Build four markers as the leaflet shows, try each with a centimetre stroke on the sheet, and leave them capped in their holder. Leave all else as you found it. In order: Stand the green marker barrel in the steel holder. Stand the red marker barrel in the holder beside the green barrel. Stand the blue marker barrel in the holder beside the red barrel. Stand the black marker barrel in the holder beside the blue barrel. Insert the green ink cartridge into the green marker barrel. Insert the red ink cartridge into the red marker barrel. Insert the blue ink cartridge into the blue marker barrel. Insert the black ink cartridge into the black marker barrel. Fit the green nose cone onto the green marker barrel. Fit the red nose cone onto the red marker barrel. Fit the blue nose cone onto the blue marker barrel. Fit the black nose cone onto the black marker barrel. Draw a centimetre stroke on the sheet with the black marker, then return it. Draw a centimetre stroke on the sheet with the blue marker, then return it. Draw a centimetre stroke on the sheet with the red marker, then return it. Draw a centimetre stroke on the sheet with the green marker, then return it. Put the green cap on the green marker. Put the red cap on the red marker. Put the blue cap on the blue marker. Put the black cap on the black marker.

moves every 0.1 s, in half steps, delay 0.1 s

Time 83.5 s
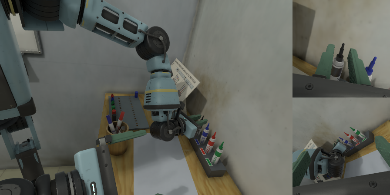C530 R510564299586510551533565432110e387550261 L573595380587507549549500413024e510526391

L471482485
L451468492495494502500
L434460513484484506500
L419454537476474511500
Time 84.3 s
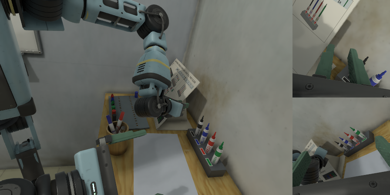C530 R510564299586510551533565432110e387550261 L545579390569533564571486431024e507503410

L395460566462456518500
L389474570462452516500e441416566
L386490573463450515500
L387508571466450514500
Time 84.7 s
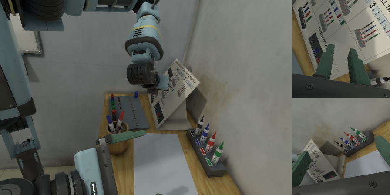C530 R510564299586509551533565432110e387550261 L525572403545556570589481458024e499488420

L386522573468448512500
L389538570473446512500e443458536
L395550566476446511500e452476530
L401562564479448508505e466488522
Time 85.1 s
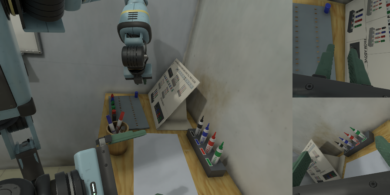C530 R510564299586510551533565432110e387550261 L501576418513574566599484498024e485476430

L406568562482450507500e476498516
L409570559482450507500e483506514
L410570557483452510500e488512512
L419568550483458508500e499522506
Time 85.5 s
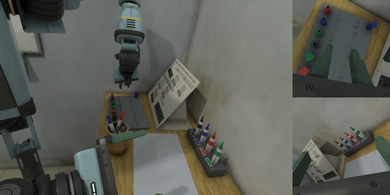C530 R510564299586510551533565432110e387550261 L478592433482584552591494541029e479476434

L438570537489468506500e535532485
L463564521492480503500e560540467
L484554511497490503500e559544464
L494536504e539532475
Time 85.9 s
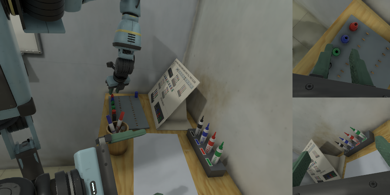C530 R510564299586510551533565432110e387550261 L466607440469586541580500560029e489484429

Le519514486
L500502500
hold
hold
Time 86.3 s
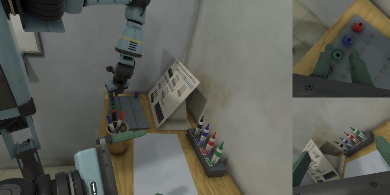C530 R510564299586510551533565432110e387550261 L466610440469586540580501560029e491486428

hold
L499520497498500499500e520520485
L499538497e537536470
L500542500e539546465
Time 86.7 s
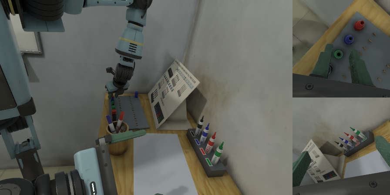C530 R510564299586510551533565432110e387550261 L466614440469586540580501560029e495490424

L500536500e531540470
L500528500e521534476
L500522500
L500514500
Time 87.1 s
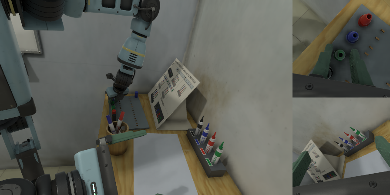C530 R510564299586510551533565432110e387550261 L466620440469586540580501560029e500497420

L500508500501500498471
hold
hold
hold
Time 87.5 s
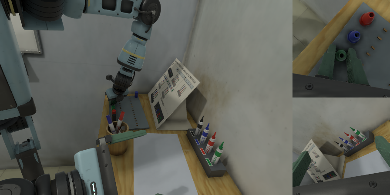C530 R510564299586510551533565432110e387550261 L466621440470586540580500560020e501499418

L500496500
L500476500e495474507
L500450500e488446512
L503428499e480424515
L512420492501504498500
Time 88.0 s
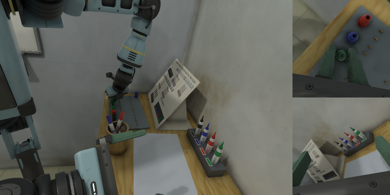C530 R510564299586510551533565432110e387550261 L466614440470586540580500560020e498489421

L539432475502514494500
L566448459507526490500
L588464442509536484500
L604474432511542481500
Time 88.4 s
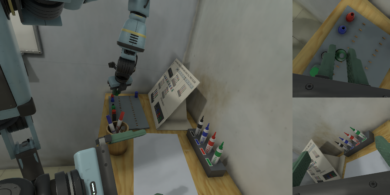C530 R510564299586510551533565432110e387550261 L473602435477587544585496552020e495478422

L611478426511546479500e507514499
L613478425511546481500e510522498
L614478423511546481500
L610478421510544482500
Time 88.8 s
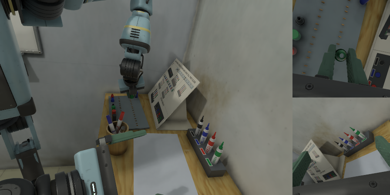C530 R510564299586510551533565432110e387550261 L496596420506584553596480521020e495479422

L609476419509542484500
L606478417507542488500
L601480417506540492500
L599480417506536496500
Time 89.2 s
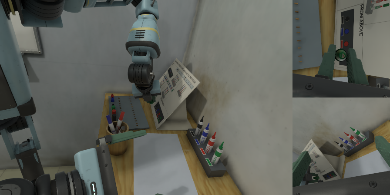C530 R510564299586510551533565432110e387550261 L520591402532579552595470488020e500485419

L598480414506534501500
L595480411506532507500
L592482409504530511500
L588484407504528515500
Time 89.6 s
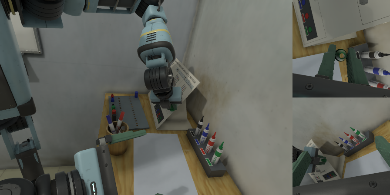C530 R510564299586510551533565432110e387550261 L541587384544577546589472463020e504493414

L586484407505526518500
L586484407504524521500
L584486408506524522500e530556430
L581488409506524522500e529552417
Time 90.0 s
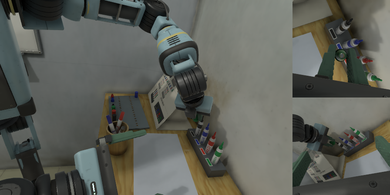C530 R510564299586510551533565432110e387550261 L563584361540583540582487444020e511508401

L571492417505522519500
L556502435504518517500
L535522460502512510500
L516532483
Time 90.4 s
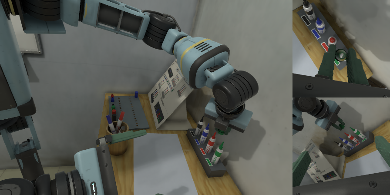C530 R510564299586510551533565432110e387550261 L576583346534586537575500433020e515515387

L506526496
hold
hold
hold
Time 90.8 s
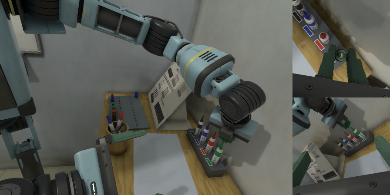C530 R510564299586510551533565432110e387550261 L578587344534587537573501432020e515518383

L499506502
L499514502
L500522500
L500526500
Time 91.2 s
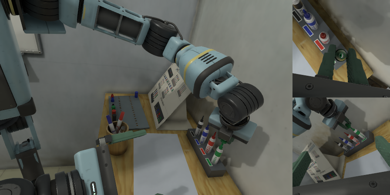C530 R510564299586510551533565432110e387550261 L578590344534587537573501432020e515519382

L500528500
L500526500
L498520499
L500512500
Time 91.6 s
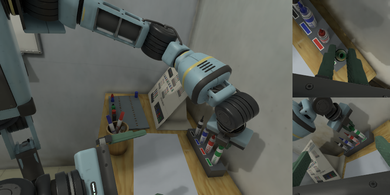C530 R510564299586510551533565432110e387550261 L578595344534587537573501432020e514521381

L500506500
L500502500500500500510
L500500500500500500506
hold
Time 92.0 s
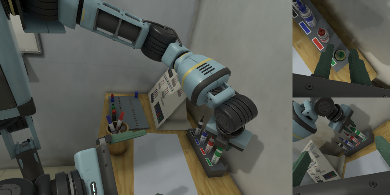C530 R510564299586510551533565432110e387550261 L578596344534587537573501432028e514522381

hold
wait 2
L500500500500500500474
hold
hold
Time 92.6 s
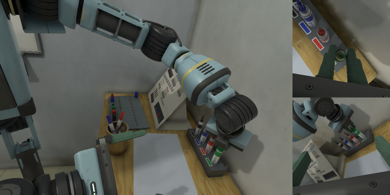C530 R510564299586510551533565432110e387550261 L578596344534587537573501432016e514522381

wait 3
L500506500
L500512500
L498520499
L498526499
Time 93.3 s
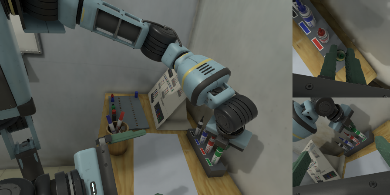C530 R510564299586510551533565432110e387550261 L578596344534586537573500432015e514522380

L499526502
L499524502
L499514502498502504500
L499504502
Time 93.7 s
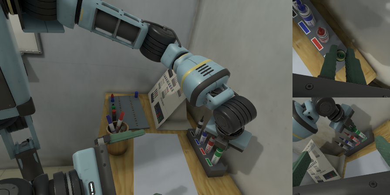C530 R510564299586509551533565432110e387550261 L578596344535586537573500432015e514522380

L499494502
L500486500
L500486500
hold
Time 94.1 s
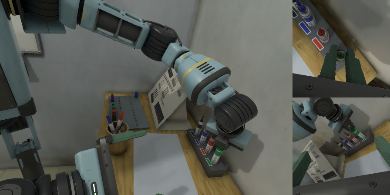C530 R511564299586510551533565432110e387550261 L578595344534587536573501431015e514521381

hold
hold
L500506500
L500510500
L500510500
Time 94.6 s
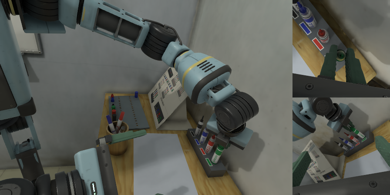C530 R510564299586510551533565432110e387550261 L578595344534587536573500432015e514522381

L500506500500500500514
hold
hold
hold
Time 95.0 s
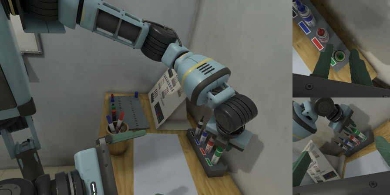C530 R510564299586510551533565432110e387550261 L578596344534587536573500432029e514522381

L498496499
L495476496
L490452493
L483436499501498498500
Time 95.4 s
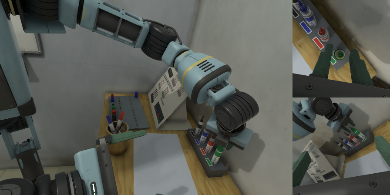C530 R510564299586510551533565432110e387550261 L577591343534587536573500432029e515520382

L474436510500494496500
L457460540498486490500
L442490573496480485500
L432506592495476482500
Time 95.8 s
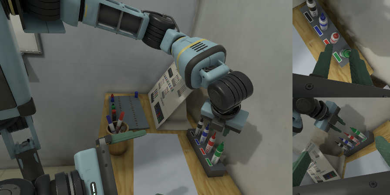C530 R510564299586510551533565432110e387550261 L570582349536585538577495437029e514515390

L426512601494474480500
L425514603494474480500
L424514604493472482500
L422516604494470484500
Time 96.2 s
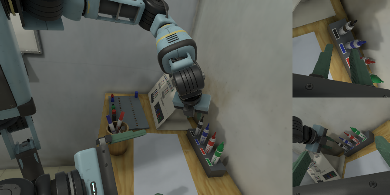C530 R510564299586510551533565432110e387550261 L554584370541581541586480453029e508502408

L421516603496470485500e469448541
L418516600494470489500e470452535
L416516599493468491500
L413514600495464496500
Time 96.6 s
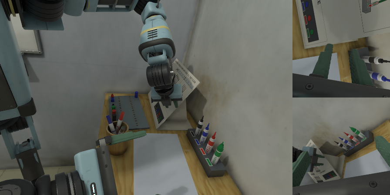C530 R510564299586510551533565432110e387551260 L537587392540579546591469474029e502489417

L410520596494462499500
L409518594493462501500
L406518592493460506500e475468518
L405520589493458510500
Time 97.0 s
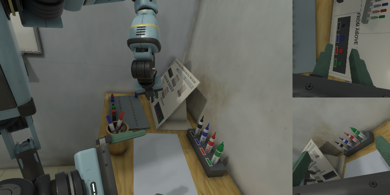C530 R510564299586510551533565432110e387550261 L517591413527581552595468501029e497480421

L403520589493456512500
L401520588491454516500
L398520584488452517500
L398520580488452517500e488488508
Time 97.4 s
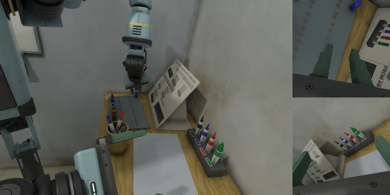C530 R510564299586510551533565432110e387550261 L493596434497586551590479539029e492473423

L397518582489452519500e493498506
L398518580489452519500e505508498
L402520575489456519500e519524491
L424526561492464514500
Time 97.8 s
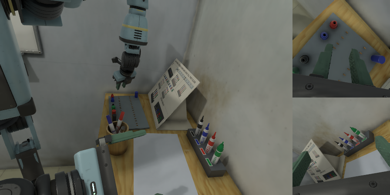C530 R510564299586510551533565432110e387550261 L473599449472587540574493566029e491474424

L441534546493472510500
L461540529497482507500
L483544514498492504500
L494534504
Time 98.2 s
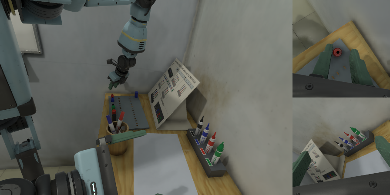C530 R510564299586510551533565432110e387550261 L462607458460586531562500579029e497484422

R500500500
hold
hold
hold
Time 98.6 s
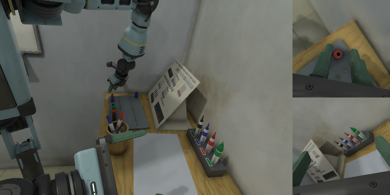C530 R510564299586510551533565432110e387550261 L462610458460586531561501579029e498490421

hold
L500520500
L498538499e518544484
L499542497500498500500e521552481
L500536500e513544484
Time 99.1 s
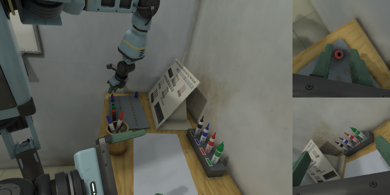C530 R510564299586510551533565432110e387550261 L461615458460586531561501579029e501497418

L502530501
L502524501
L502514501
L500508500500500500471
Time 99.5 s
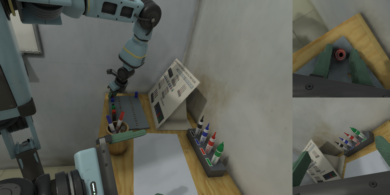C530 R510564299586510551533565432110e387550260 L462621458460586531561500579029e502502417

hold
hold
hold
L499496502
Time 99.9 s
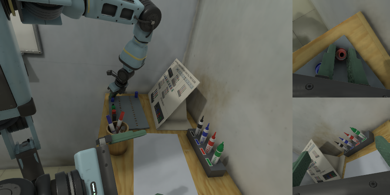C530 R510564299586510551533565432110e387550261 L462622458460586531561500579020e502504416

L499472502
Re500498500 L500446500e497442507
L502426494500504500500
L509420489500508500500
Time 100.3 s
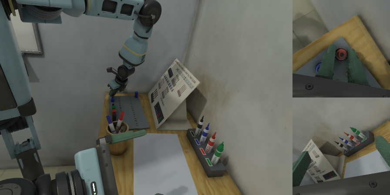C530 R510564299586510551533565432110e387550261 L462614459460586531561500579020e502493417

L527436477500514500500
L543454466499524502500
L557464455499532502500
L577466442500544500500
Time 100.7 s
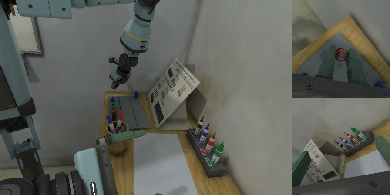C530 R510564299586510551533565432110e387550261 L467602454463586535570501572020e501481415

L596468430500556500500
L607468424500562500500
L608470422500562500500
L607470420500560500500
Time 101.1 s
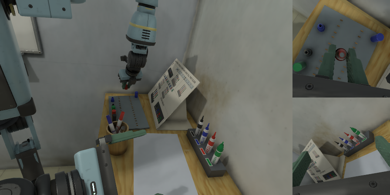C530 R510564299586510551533565432110e387550261 L489594438481586547594501535020e499468411

L603472418500560500500
L604474416499560497500e501490494
L603478414498558499500e502498496
L602480411500558500500
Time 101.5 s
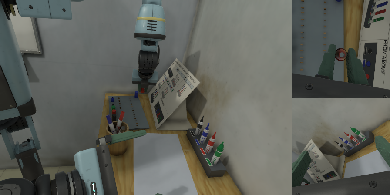C530 R510564299586510551533565432110e387550261 L512588420504587550600501490020e500466410

L600482410500558500500
L603482407499558497500
L602486405498560499500
L599490403500560500500
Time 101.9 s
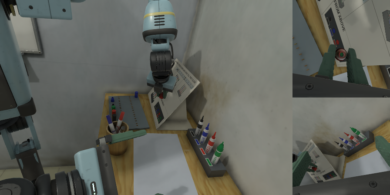C530 R510564299586510551533565432110e387550261 L534584400524587543586501449020e502469407

L597492402501558498500
L596492400499560497500
L596492400498560499500e516558503
L594494399498560499500
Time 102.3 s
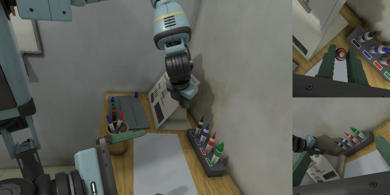C530 R510564299586510551533565432110e387550261 L553583382539587531560501420020e505475407

L590496402498556499500
L578506416500548500500
L561514435498538499500
L535528460499524497500
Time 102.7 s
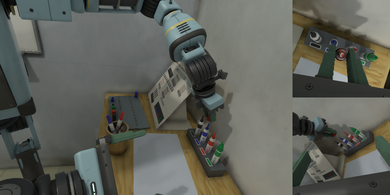C530 R510564299586510551533565432110e387550261 L573582359547587511520501402020e508499408

L514536482499510497500
L505526493
hold
hold
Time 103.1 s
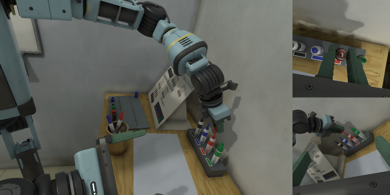C530 R510564299586510551533565432110e387550261 L577588355549587506513500401020e507508408

hold
L496508498
L496514498502500501500
L497522501
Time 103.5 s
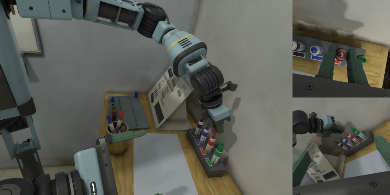C530 R510564299586510551533565432110e387550261 L576589355549587507512500401020e507508408

L497526501
L498528499
L500528500
L502520501
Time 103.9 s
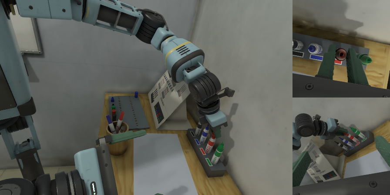C530 R510564299586510551533565432110e387550261 L576594355549587507512501401020e507513407

L500512500
L500506500
L500504500500500500510
L500500500500500500506
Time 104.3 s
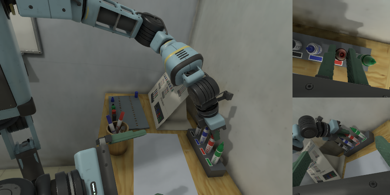C530 R510564299586510551533565432110e387550261 L576597355549587507512501401020e506516407

hold
hold
hold
hold
L500500500500500500475
